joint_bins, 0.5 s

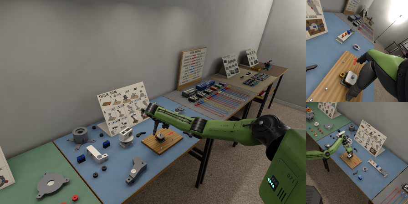R joints 36 47 51 -107 100, 407 -647 99, -1 1 -100, -72 -69 0, 96, tips 15 -12 123, 23 103 125, 7 106 125, -10 40 66. Torso joints 712. Base. Camera 519 350 826, -4 -89 -46, -100 2 6

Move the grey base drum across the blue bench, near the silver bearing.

144 131 131 139 85 255 128 128 128 128 128 128 128 128 128 128 128 128 128 128 128 128
